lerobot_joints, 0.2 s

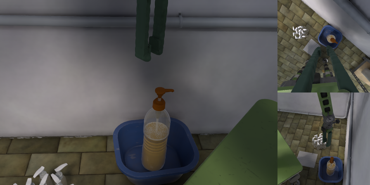R joints 21 85 84 3 12 -24, 563 -188 551, -1 1 -100, 0 -100 -1, 26. Torso joints 60. Camera 185 294 892, 51 -60 -62, -75 -67 3
{"j1.pos": 21.2, "j2.pos": 85.3, "j3.pos": 83.6, "j4.pos": 2.8, "j5.pos": 11.8, "j6.pos": -24.1, "grip.pos": 18, "t1.pos": 60.0}

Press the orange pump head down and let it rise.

{"j1.pos": 24.3, "j2.pos": 90.0, "j3.pos": 76.3, "j4.pos": -0.4, "j5.pos": 13.5, "j6.pos": -24.2, "grip.pos": 0, "t1.pos": 60.0}
